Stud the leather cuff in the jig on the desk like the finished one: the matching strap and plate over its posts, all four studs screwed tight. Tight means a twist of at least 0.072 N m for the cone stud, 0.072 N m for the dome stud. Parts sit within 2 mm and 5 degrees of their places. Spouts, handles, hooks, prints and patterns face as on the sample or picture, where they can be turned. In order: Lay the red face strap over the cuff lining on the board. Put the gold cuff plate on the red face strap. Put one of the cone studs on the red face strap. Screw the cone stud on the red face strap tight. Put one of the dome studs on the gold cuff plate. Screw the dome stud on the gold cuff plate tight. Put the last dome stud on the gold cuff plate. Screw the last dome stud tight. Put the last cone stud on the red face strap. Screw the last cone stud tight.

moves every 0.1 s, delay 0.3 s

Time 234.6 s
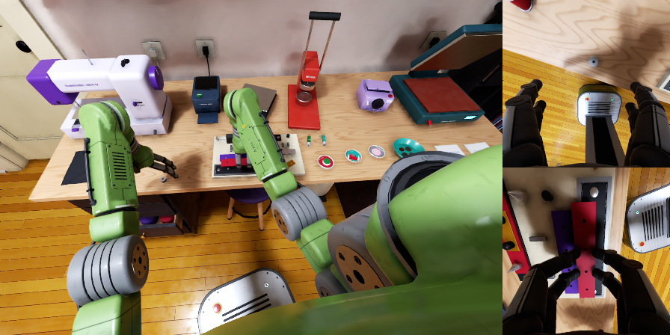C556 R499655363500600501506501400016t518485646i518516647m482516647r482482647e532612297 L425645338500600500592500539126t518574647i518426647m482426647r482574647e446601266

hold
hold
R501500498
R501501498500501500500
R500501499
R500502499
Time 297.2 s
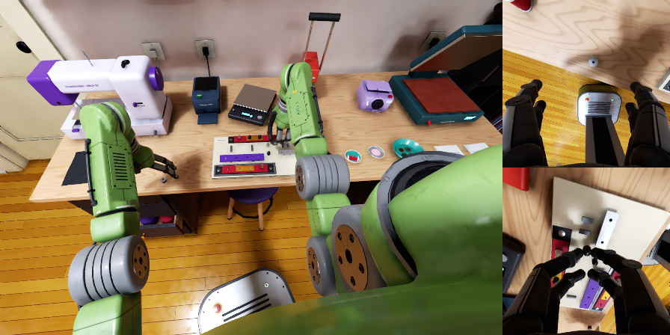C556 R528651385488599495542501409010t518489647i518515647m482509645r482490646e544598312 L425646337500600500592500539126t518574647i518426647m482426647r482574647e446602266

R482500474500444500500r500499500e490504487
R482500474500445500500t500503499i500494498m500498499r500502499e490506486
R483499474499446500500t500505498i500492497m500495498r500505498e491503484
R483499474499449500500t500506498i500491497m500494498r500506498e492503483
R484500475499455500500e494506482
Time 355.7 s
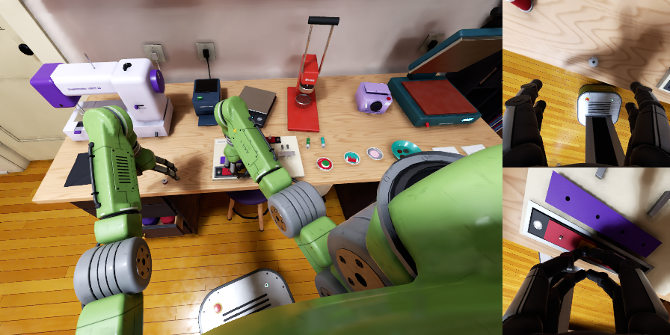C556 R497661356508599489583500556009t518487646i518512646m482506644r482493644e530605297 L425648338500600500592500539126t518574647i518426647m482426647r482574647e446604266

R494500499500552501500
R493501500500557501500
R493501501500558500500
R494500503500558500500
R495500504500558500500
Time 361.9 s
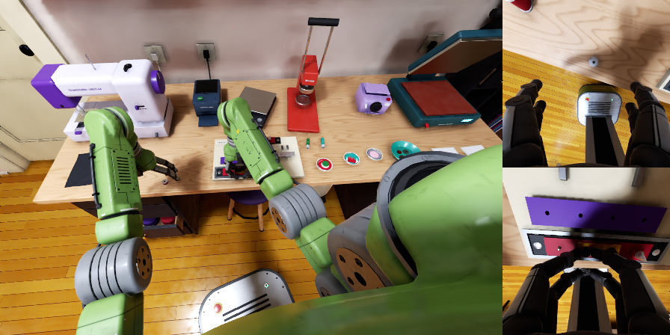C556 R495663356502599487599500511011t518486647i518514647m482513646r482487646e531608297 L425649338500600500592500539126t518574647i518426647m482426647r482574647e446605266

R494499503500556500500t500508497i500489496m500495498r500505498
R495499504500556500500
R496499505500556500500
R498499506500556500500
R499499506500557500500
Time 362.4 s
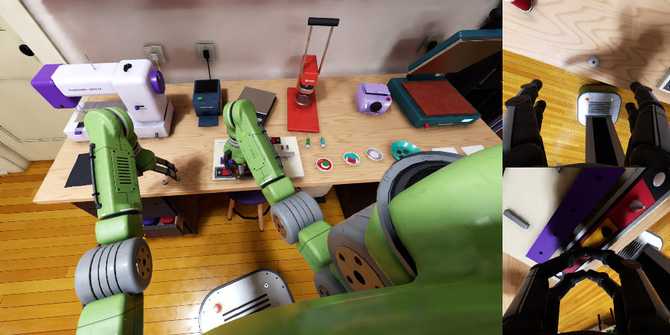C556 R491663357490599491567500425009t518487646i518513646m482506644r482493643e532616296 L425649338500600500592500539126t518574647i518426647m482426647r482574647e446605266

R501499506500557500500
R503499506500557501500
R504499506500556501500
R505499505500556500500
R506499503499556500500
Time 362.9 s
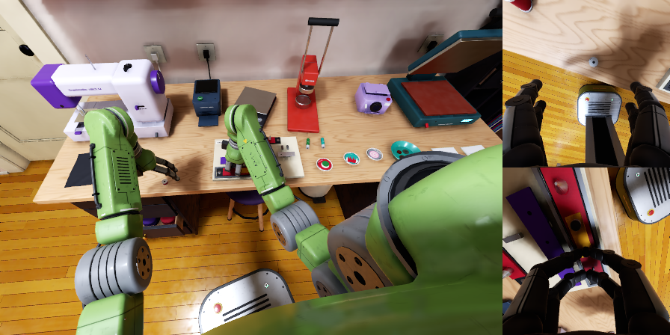C556 R490663361487599505467500405009t518487646i518513646m482506644r482493643e533625294 L425649338500600500592500539126t518574647i518426647m482426647r482574647e446605266

R507500502499557500500
R507500501500557500500
R507499499500556500500
R507499497500554500500
R506499497500548500500
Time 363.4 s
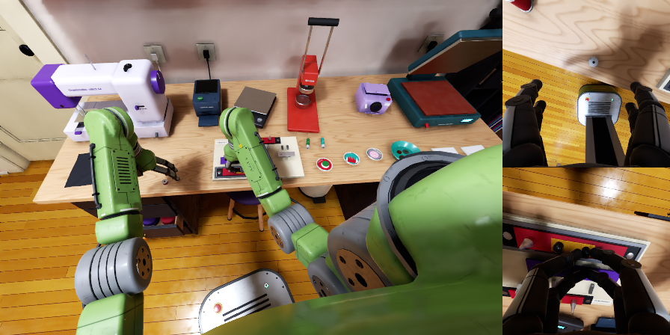C556 R494663364497599514401500483009t518487646i518513646m482506644r482493643e532629294 L425649338500600500592500539126t518574647i518426647m482426647r482574647e446605266

R505499497500538500500
R503499498500521500500
hold
hold
R500498499500494500500t501506498i500492497m500497499r500503499
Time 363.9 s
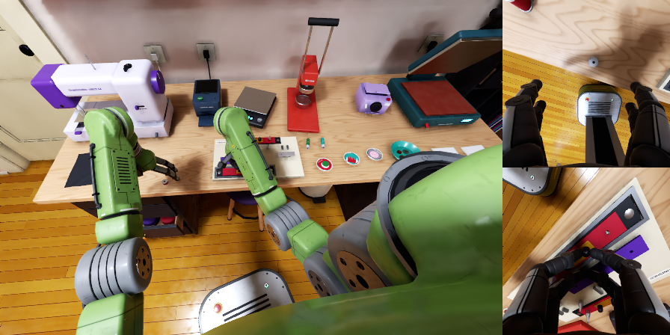C556 R497663363509599511422500563009t518487646i518513646m482506644r482493643e530630296 L425649337500600500592500539126t518574647i518426647m482426647r482574647e446605266

R499496500500486500500t500502499i500497499m500499499r500501499
R496495501500469500500t500499500i500501500m500501500r500499500
R494495501500452500500i500501500m500501500
R494496500500445500500t500498500i500502500m500502500r500498500
R493498499500443500500t500497500i500503500m500506501r500495501
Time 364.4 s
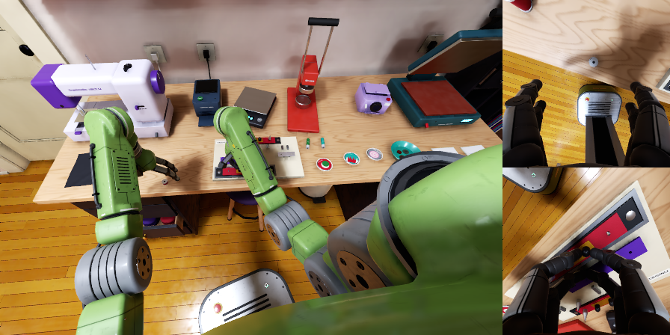C556 R497662364507599512415500552011t518487646i518513646m482507644r482493643e530630296 L425649337500600500592500539126t518574647i518426647m482426647r482574647e446605266

R493500498500443500500t500497500i500503500m500508502r500493502
R494500497500443500500m500507502r500493502
R495499495501444500500t500499501m500505502r500495502
R495499493501444500500m500503501r500497501
R497499493500443500500r500498501
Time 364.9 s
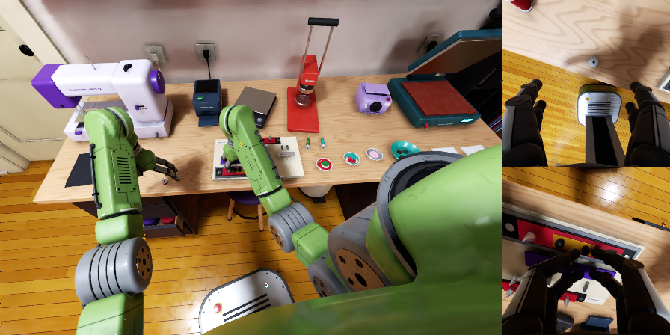C556 R492661364493599512412500452017t518484646i518516646m482513645r482487645e532629294 L425649338500600500592500539126t518574647i518426647m482426647r482574647e446605266

R498499493500443500500
R500499492500443500500i500501500
R501500491500444500500
R503500492500443500500
R504499493501443500500
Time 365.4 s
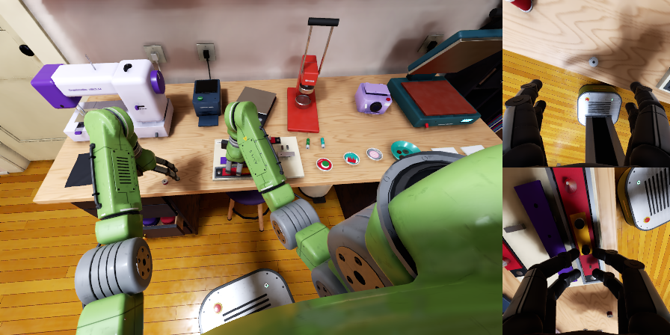C556 R490661360486599499510500400018t518483647i518517646m482517646r482483647e533622295 L425649338500600500592500539126t518574647i518426647m482426647r482574647e446605266

R505499494500444500500
R506499495500443500500
R507500497500443500500
R508502498500445500500
R506503499501455500500
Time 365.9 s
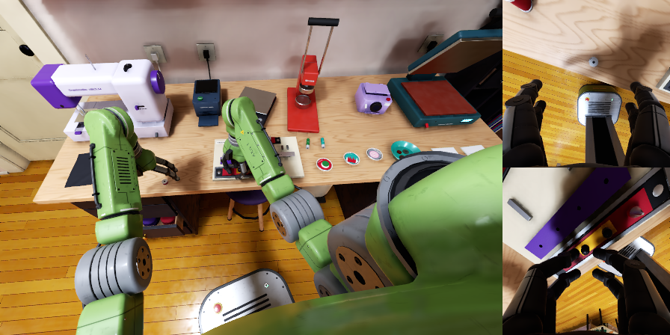C556 R492661356493599488587500451019t518483647i518518646m482517646r482483647e532615297 L425649338500600500592500539126t518574647i518426647m482426647r482574647e446605266

R505503499501468500500
R503502499500483500500
R501500499500494500500
hold
hold
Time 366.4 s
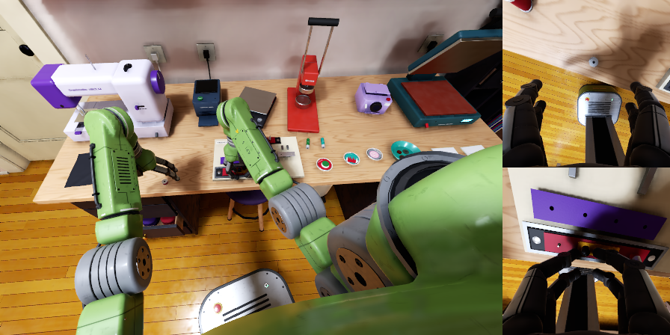C556 R496662356504599487595500530019t518483647i518518646m482517646r482483647e531607297 L425649338500600500592500539126t518574647i518426647m482426647r482574647e446605266

R500500500500502500500t500504500i500498500m500498500r500503500
R500500500500503500500t500505500i500496500m500496500r500505500
R500499499500505501500m500496500
R499499499500510501500t500501499i500496500m500496500
R497500499500524500500t500503499i500498499m500498499r500503499
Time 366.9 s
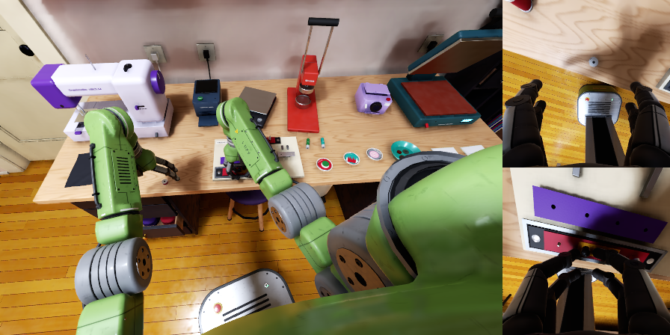C556 R496663356505599487595500531016t518485647i518517646m482516646r482484647e531607297 L425649338500600500592500539126t518574647i518426647m482426647r482574647e446605266

R495499499500538500500t500507497i500493497m500494497r500507497
R494499500500549500500t500509497i500490496m500491496r500510496
R494500501500555500500i500490496r500508496
R494499503500556500500t500508497i500489496r500506498e503514498
R495499504500557500500
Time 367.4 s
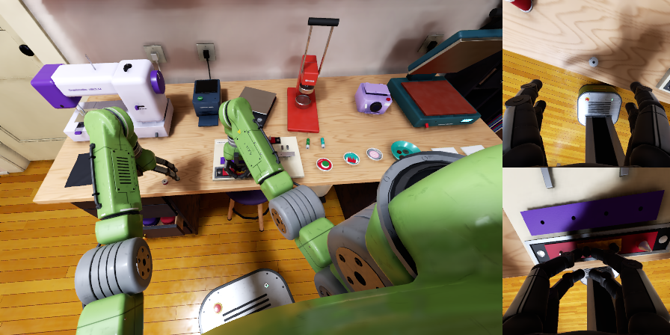C556 R494663356498599486599500487010t518488646i518514646m482510645r482491645e531610297 L425649338500600500592500539126t518574647i518426647m482426647r482574647e446605266

R496499505500558500500
R498499505500557500500r500504498
R499500506500557500500
R500500507500557500500
R502499506500558501500
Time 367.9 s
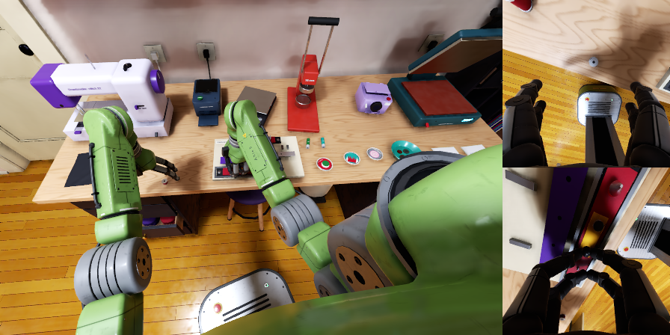C556 R490662359487599495536500407009t518488647i518513646m482507644r482495644e533619295 L425649337500600500592500539126t518574647i518426647m482426647r482574647e446605266

R504499505500558501500
R505500505499557500500
R506500504499557500500
R507499502500558500500
R507499501500557500500
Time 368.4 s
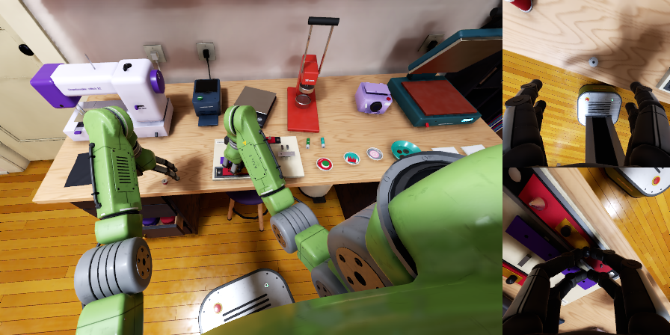C556 R491662363489599509435500424009t518488647i518513646m482507644r482495644e533627293 L425649338500600500592500539126t518574647i518426647m482426647r482574647e446605266

R507499499500557500500
R507499498500556500500
R506499497500548500500
R504500497500538500500e497496504
R502499498500521500500
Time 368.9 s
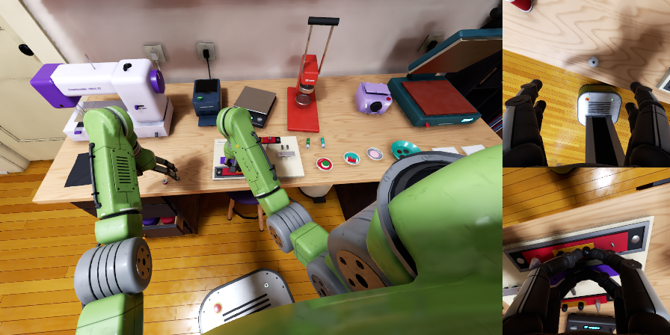C556 R496662364504599513405500532009t518488647i518513646m482507644r482495644e530629295 L425649338500600500592500539126t518574647i518426647m482426647r482574647e446605266

R501499499500507500500
hold
hold
R500498499500494500500t501507498i500493498r500503499
R499496500500485500500t500502499i500497499m500499499r500501499
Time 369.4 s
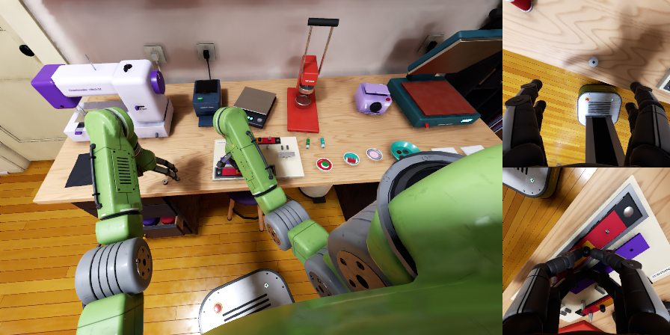C556 R497663364509599511423500563009t518488647i518513646m482507644r482495644e529629296 L425650338500600500592500539126t518574647i518426647m482426647r482574647e446605266

R497495501500468500500t500499500i500501500m500501500r500499500
R494495501500452500500t499498500m500502500r500499500
R493496500500445500500t500497500i500502500m500502500r500498500
R493499499500443500500t500495500i500504500m500505501r500494501
R493499498500443500500i500503500m500506502r500492502
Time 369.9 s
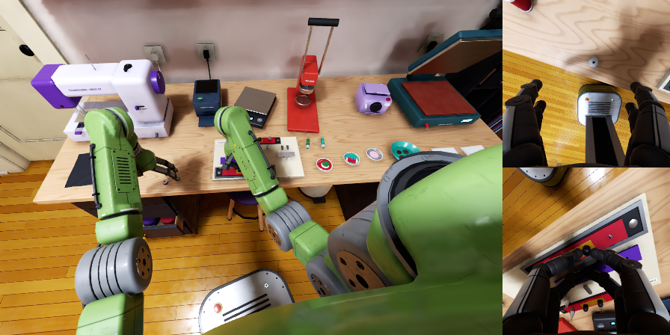C556 R496661364505599513406500533010t518488647i518514646m482508644r482493644e530629295 L425649338500600500592500539126t518574647i518426647m482426647r482574647e446605266

R494499496500444500500m500506502r500492502
R495499495500443500500m500505502
R495500493500443501500r500496501
R497499493500443501500
R499499492501443500500
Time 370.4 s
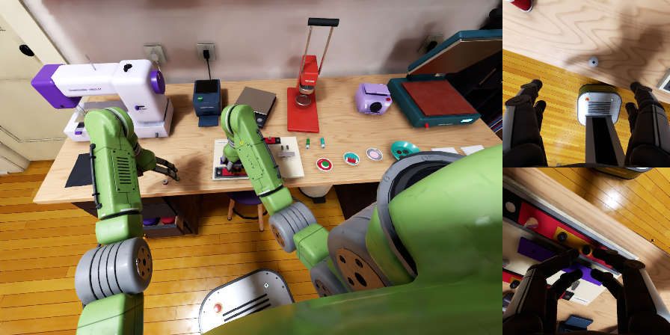C556 R491661363491599510426500433019t518483647i518517646m482515646r482485646e532627294 L425649338500600500592500539126t518574647i518426647m482426647r482574647e446605266

R500499492501443500500
R501500492500443500500
R503500492500443500500
R504499493500443500500
R506499494501443500500
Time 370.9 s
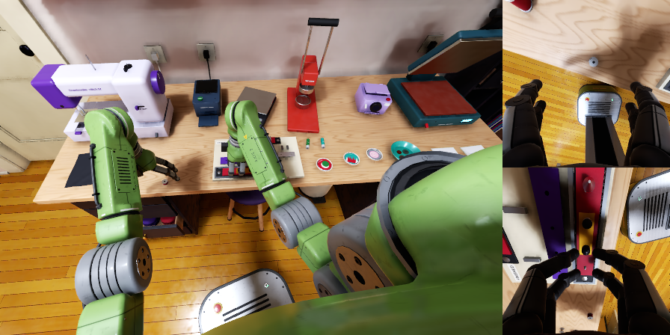C556 R490661359486599497524500403019t518482647i518517646m482517647r482483646e533621295 L425649338500600500592500539126t518574647i518426647m482426647r482574647e446605266

R507499495501443500500
R507500496500443500500
R507501498500445500500
R506503500500454500500
R505504500500467500500
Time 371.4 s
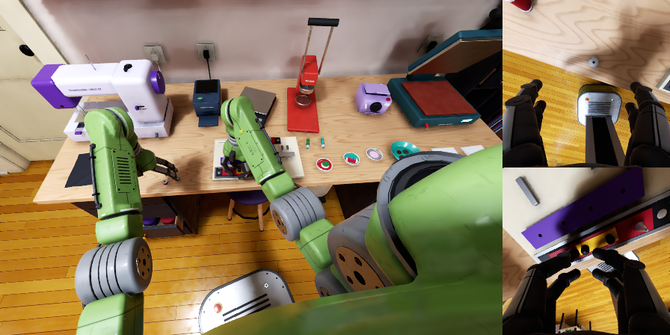C556 R493661356496599487597500475019t518482647i518517646m482517647r482483646e532612297 L425649338500600500592500539126t518574647i518426647m482426647r482574647e446605266

R503502500500482500500
hold
hold
R500500499
Rt501503500i500498500m500497500r500502500e500496499
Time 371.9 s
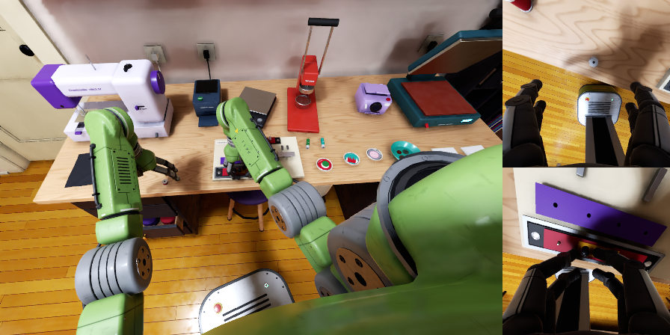C556 R496663356505599487593500537019t518482647i518517646m482517647r482483646e531606297 L425649338500600500592500539126t518574647i518426647m482426647r482574647e446605266

R500499499501501500500t501505500i500496500m500495500r500505500
R500499498500502500500t500505500
R499500498500505500500i500496500r500504500
R499500499500511500500t500503499i500498499m500497499r500503499
R498500499500524500500t500506497i500493497m500493497r500507497
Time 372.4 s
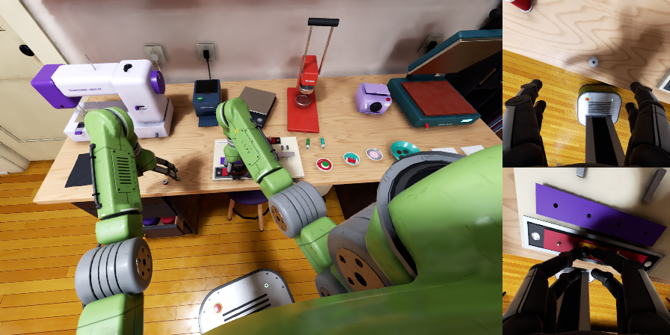C556 R496663356505599487593500536014t519486647i518515646m482514647r482485647e531606297 L425649338500600500592500539126t518574647i518426647m482426647r482574647e446605266

R496499499500539500500t500508496i500490495m500490495r500509495
R494499500500550500500i500491496
R493499501500555500500t500508497i500490497m500494498r500505498
R494499502500557501500i500490497
R495499504500558500500
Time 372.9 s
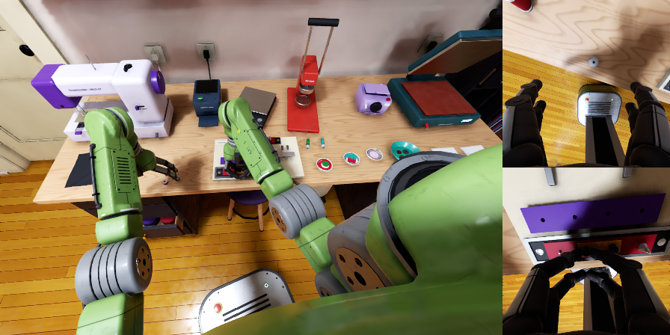C556 R494663356499599486600500490009t518488646i518513645m482506644r482493643e531608297 L425649338500600500592500539126t518574647i518426647m482426647r482574647e446605266

R496500505500558500500e503515496
R497500506500559500500
R499499506500559500500
R500500506500558500500
R502500506500558500500
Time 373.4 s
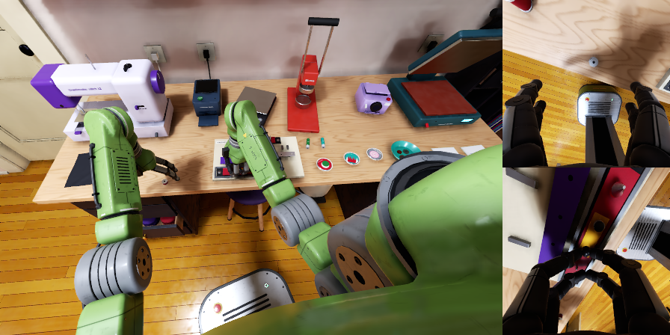C556 R490662358487599495538500408009t518488646i518513646m482506644r482493644e533617295 L425649337500600500592500539126t518574647i518426647m482426647r482574647e446605266

R504499506500558500500
R505500505500558500500
R506500504500559500500
R507499502500558501500
R507499500500558501500
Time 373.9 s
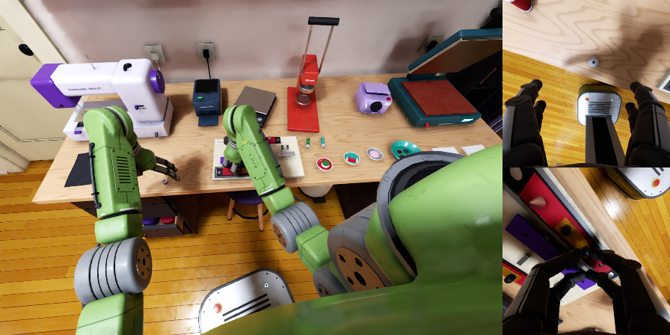C556 R491662363491599510427500431009t518487646i518512646m482506644r482493644e533626293 L425649338500600500592500539126t518574647i518426647m482426647r482574647e446605266

R508500499500558500500
R507500498500557500500
R506499497500549500500
R504500496500538500500
R502500498500522500500
